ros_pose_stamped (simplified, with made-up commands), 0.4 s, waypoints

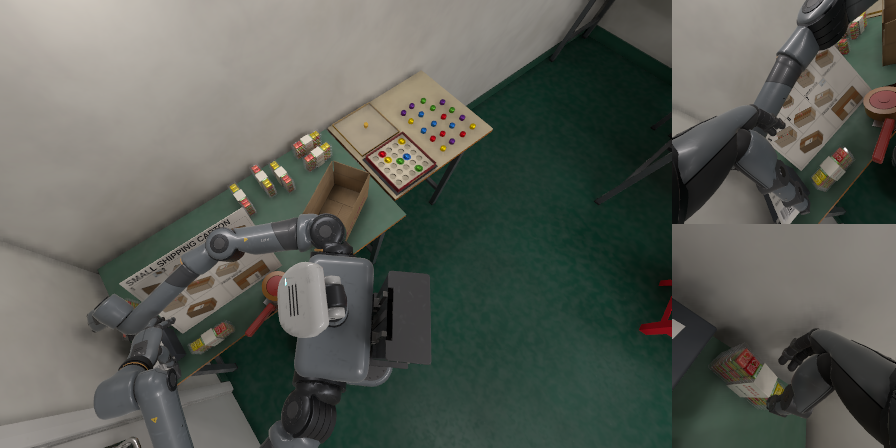R 774 44 913, 16 -31 -94, 87 48 -1, 50, tips 17 13 124, 27 80 125, 6 80 124, -13 40 66. L 477 105 1094, 0 0 -100, -46 89 0, 96, tips 16 12 122, 29 -106 124, 6 -107 125, -13 -40 67. Base. Camera 17 97 1968, 6 -39 -92, -99 -10 -2
right_pose: {position: {x: 0.7744, y: 0.0437, z: 0.9135}, orientation: {x: 0.499, y: 0.849, z: -0.095, w: 0.148}}
right_gripper: {position: 0.0501}
right_thumb: {thumb_x: 0.0167, thumb_y: 0.0134, thumb_z: 0.1238}
right_index: {index_x: 0.0265, index_y: 0.0798, index_z: 0.1247}
right_middle: {middle_x: 0.0056, middle_y: 0.0801, middle_z: 0.1244}
right_ring: {ring_x: -0.0131, ring_y: 0.0402, ring_z: 0.0662}
left_pose: {position: {x: 0.4773, y: 0.1050, z: 1.0942}, orientation: {x: -0.237, y: 0.972, z: 0.001, w: 0.001}}
left_gripper: {position: 0.0960}
left_thumb: {thumb_x: 0.0164, thumb_y: 0.0125, thumb_z: 0.1220}
left_index: {index_x: 0.0290, index_y: -0.1059, index_z: 0.1235}
left_middle: {middle_x: 0.0056, middle_y: -0.1068, middle_z: 0.1247}
left_ring: {ring_x: -0.0131, ring_y: -0.0404, ring_z: 0.0668}
base: {forward: 0.0000, left: 0.0000, turn_left: 0.000}

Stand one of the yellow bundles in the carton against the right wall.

right_pose: {position: {x: 0.7717, y: 0.0473, z: 0.8718}, orientation: {x: 0.503, y: 0.846, z: -0.096, w: 0.148}}
right_gripper: {position: 0.0499}
right_thumb: {thumb_x: 0.0168, thumb_y: 0.0131, thumb_z: 0.1238}
right_index: {index_x: 0.0268, index_y: 0.0792, index_z: 0.1247}
right_middle: {middle_x: 0.0056, middle_y: 0.0799, middle_z: 0.1244}
right_ring: {ring_x: -0.0131, ring_y: 0.0402, ring_z: 0.0661}
left_pose: {position: {x: 0.4771, y: 0.1046, z: 1.0943}, orientation: {x: -0.237, y: 0.972, z: 0.001, w: 0.001}}
left_thumb: {thumb_x: 0.0166, thumb_y: 0.0120, thumb_z: 0.1222}
left_index: {index_x: 0.0294, index_y: -0.1058, index_z: 0.1240}
left_middle: {middle_x: 0.0056, middle_y: -0.1070, middle_z: 0.1247}
left_ring: {ring_x: -0.0132, ring_y: -0.0404, ring_z: 0.0668}
